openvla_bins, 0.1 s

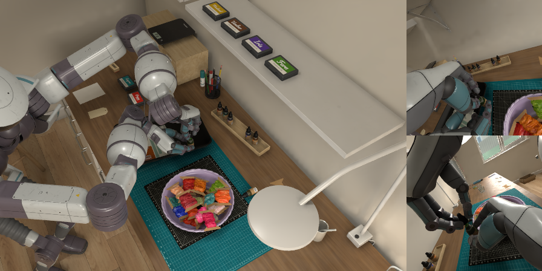R -58 36 1540, 82 15 56, 29 72 -63, 9, tips 21 36 153, 24 75 155, 9 56 79. L -53 -10 1494, -1 65 76, -48 66 -57, 11, tips 21 -41 153, 34 -73 154, 9 -72 154. Camera 1359, 0 -65 -76

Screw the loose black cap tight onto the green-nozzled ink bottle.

128 128 128 128 128 128 0 128 128 128 128 128 128 128 128 128 128 130 130 128 128 128 0 128 128 128 128 128 128 128 128 128
